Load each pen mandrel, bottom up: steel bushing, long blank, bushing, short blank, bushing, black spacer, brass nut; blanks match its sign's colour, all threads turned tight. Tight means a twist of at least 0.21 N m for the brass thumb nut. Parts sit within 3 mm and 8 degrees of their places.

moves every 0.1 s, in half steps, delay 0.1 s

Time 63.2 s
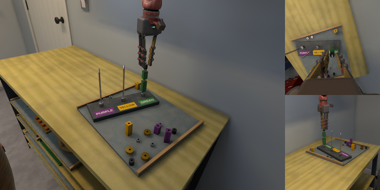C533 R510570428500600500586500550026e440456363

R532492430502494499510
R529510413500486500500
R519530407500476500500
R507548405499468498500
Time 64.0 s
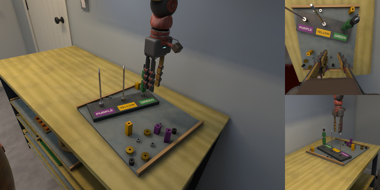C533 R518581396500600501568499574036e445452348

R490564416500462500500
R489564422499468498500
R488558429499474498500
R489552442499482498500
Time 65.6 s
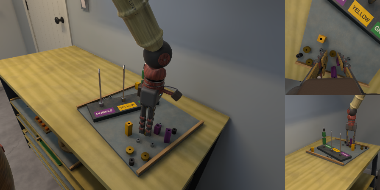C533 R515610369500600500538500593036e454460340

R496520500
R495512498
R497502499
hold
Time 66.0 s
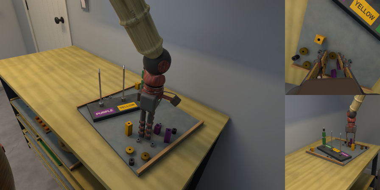C533 R515614370500600500538500593036e455464341

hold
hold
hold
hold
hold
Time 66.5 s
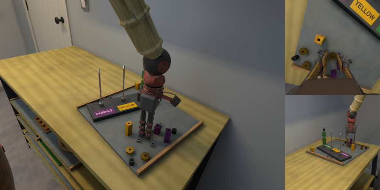C533 R515614370500600500538500593029e456464341

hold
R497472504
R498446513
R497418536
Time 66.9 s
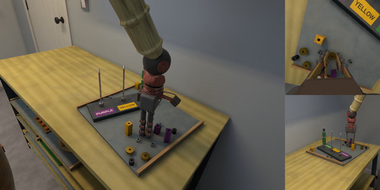C533 R515614370500600500538500593026e455463341

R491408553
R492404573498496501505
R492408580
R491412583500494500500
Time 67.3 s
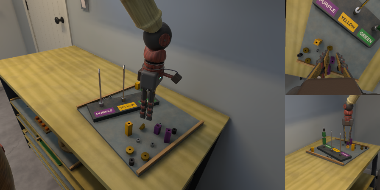C533 R514596380501600500537500593022e448454343

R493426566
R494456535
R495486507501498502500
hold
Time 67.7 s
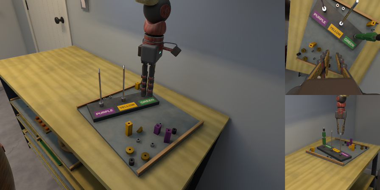C533 R513582393501600500534500594022e443449347

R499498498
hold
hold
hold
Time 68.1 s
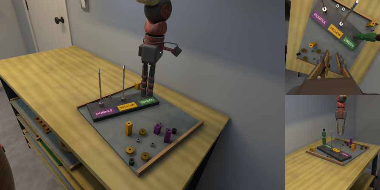C533 R513583393500600500534500594022e443450347

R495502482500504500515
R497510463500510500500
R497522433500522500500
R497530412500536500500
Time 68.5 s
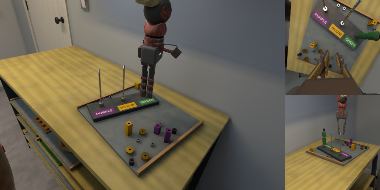C533 R513584389500600500536500593022e443449346

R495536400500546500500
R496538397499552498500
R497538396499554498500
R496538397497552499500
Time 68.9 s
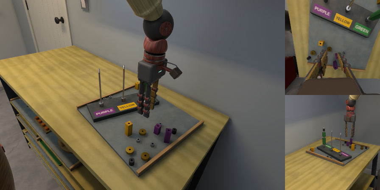C533 R513591371500600500562500578037e446449337

R496534402499544498500
R495536409500536500500
R497534424500524500500
R496534443498512501500
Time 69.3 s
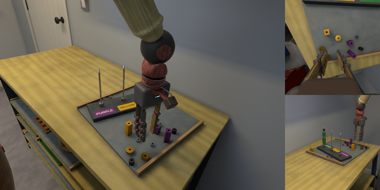C533 R513600351500600501584499555037e449450328

R496526468
R497518486
R497508495
hold
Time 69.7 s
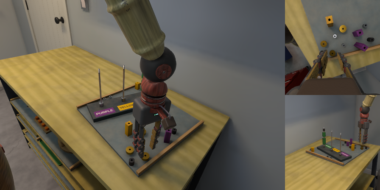C533 R513606343500600500586500550037e452453325

hold
hold
hold
R497508499
R499522498
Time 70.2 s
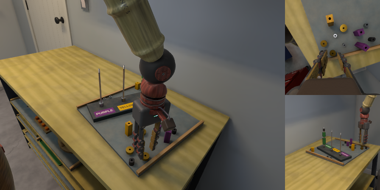C533 R513607342500600500586500550037e453454325

R497532499
R497528499501500497485
R497520499
R497512499
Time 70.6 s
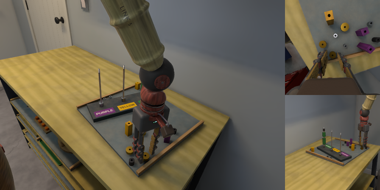C533 R513612342500600500586500550037e455458326

hold
hold
hold
hold
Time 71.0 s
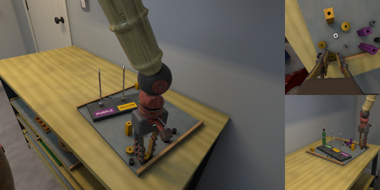C533 R513615342501600500586499550026e456459326

R497496499500500500495
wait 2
R497476504
R498454513
R501430538
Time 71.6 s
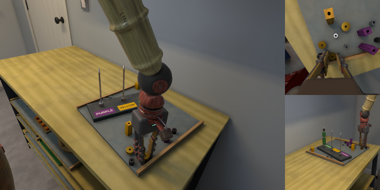C533 R513614343501600500586499550026e455458326

R496422564498496501500
R499422585498488501500
R501428596501480502500
R500432598501474502500
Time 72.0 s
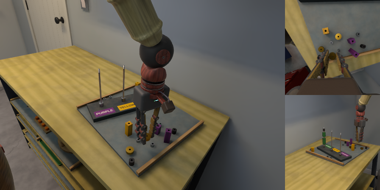C533 R513599354501600499585499553026e449451331

R500432598503470501500
R499434597502466499500
R500432598502464499500
R500432598501462502500
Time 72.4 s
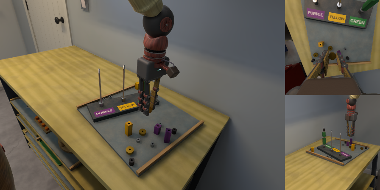C533 R514586374501600500572499569026e444447338

R501432600501462502500
R500432598501464502500
R499434597502466499500
R498436595502468499500
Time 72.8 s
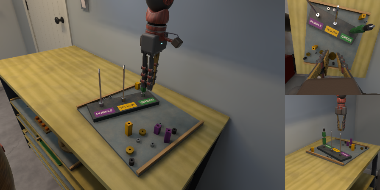C533 R514573395500600499552501586026e441446346

R496446591502472499500
R490462590502478499500
R485476588502482499500
R481492577500488500500
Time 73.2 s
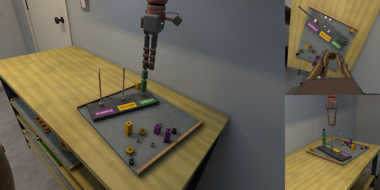C533 R513563414501600500534500594026e439448354

R482498563
R484504541503498501500
R488500523
R492498507
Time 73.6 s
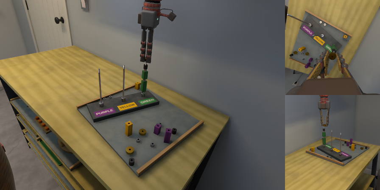C533 R510563427500600499528500596026e439452361

hold
hold
hold
hold
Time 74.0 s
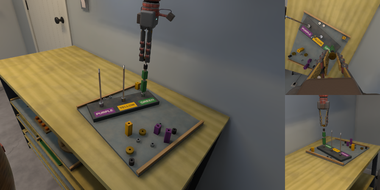C533 R509563428500600501528499596026e438452362

hold
R497498499
R499500498499500498500
R500504500
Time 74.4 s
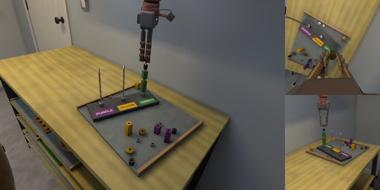C533 R510563428500600500528499596026e438453362

R498506501
R496506500
R497496499
hold
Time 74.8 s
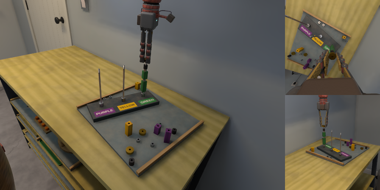C533 R510564429501600500528500596026e439453362

R497496499
hold
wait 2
R494498497
R493500495
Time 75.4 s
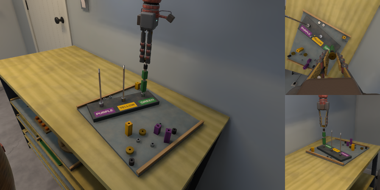C533 R510564429501600500528500596026e439453362

R491500496
hold
R494496497498500501500
hold
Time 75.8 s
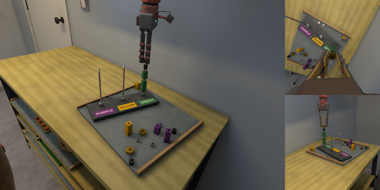C533 R509565428501600500528499596026e438453362

hold
hold
R496500497
R497502499
R499504498
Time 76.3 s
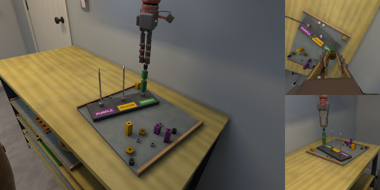C533 R509565428501600500528500596026e438453362

R497504499
R497504499
R497504499
hold
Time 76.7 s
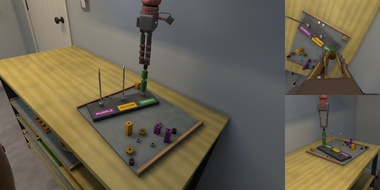C533 R510566429501600500528500596026e439454363

hold
R497500499500546500506
R498500501500592500500
R500500500500618500500
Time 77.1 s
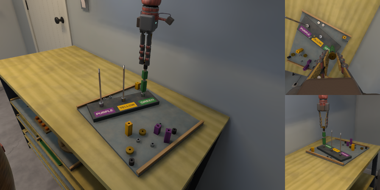C533 R510566429501600500537500593026e439454363

R500500500502620499500
R500500500502620499500
R500500500502620499500
R499500498502622499500
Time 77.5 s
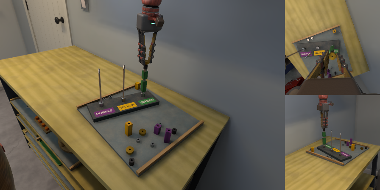C533 R510566429501600500593499536026e439455363

R499500498502622499500
R499500498502620499500
R499500498502620499500
R499500498502620499500
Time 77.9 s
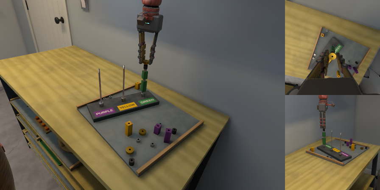C533 R510567429501600500589499455026e439455363

R499500498502622499500
R498500497502622499500
R498500497502620499500
R498500497502620499500
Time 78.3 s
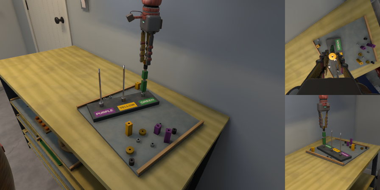C533 R510567428501600500526499403026e439455363

R498500497502620499500
R496500497502620499500
R496500497502620499500
R496500497500622500500
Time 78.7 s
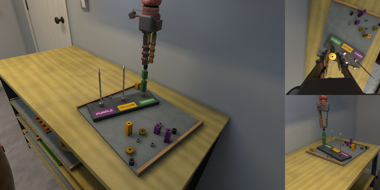C533 R510567428501600500446500416026e439454363

R496500497500622500500
R496500497502620499500
R496500497501620497500
R497500499500620500500
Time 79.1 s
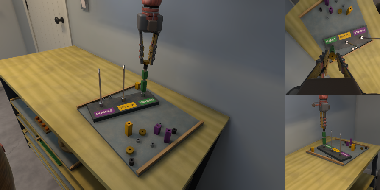C533 R510567428501600499401501484026e439454363

R497500499500614500510
R498500501500580500507
R500500500499532498500
R500500500500466500500
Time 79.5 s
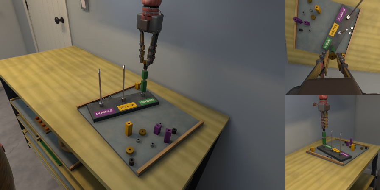C533 R510567428500600499416501554026e439455363

R500500500500414500500
R497496499500386500500
R496494497502382499500
R496494497500380500500
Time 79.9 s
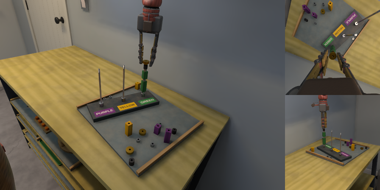C533 R510567429501600499401501511033e439455363

R496496497500380500500
R497496499500380500500
R497498499500382500500
R497496499500382500500
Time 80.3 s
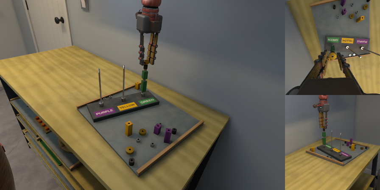C533 R510567428501600500425501434033e439455363

R496496497500380500500
R497494499500380500500
R496496497499380498500
R497496499499380498500
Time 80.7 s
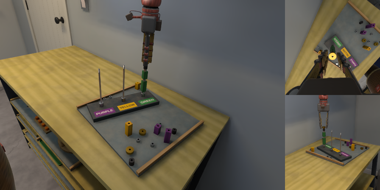C533 R510567428501600500499500400033e439454362

R497496499498380501500
R499496498498382501500
R499498498500382500500
R496496497500380500500
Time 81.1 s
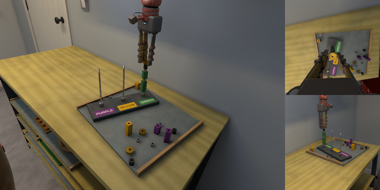C533 R510567428501600500574499432033e439455363

R496496497500380500500
R497496499500380500500
R497496499500380500500
R497496499499380498500
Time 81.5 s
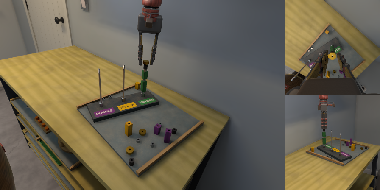C533 R510567428500600500600500509033e439455362

R497496499499382498500
R497496499500382500500
R497496499500380500500
R497496499500380500500
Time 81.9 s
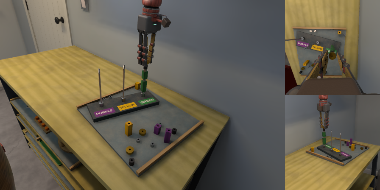C533 R510567428500600500560500580033e439455363

R496496497500380500500
R496496497500380500500
R497496499500388500490
R497496499499424498500
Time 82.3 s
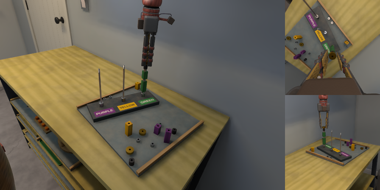C533 R510567428500600500480500598033e439455363

R497496499499462498500
R496496497500488500500
hold
hold
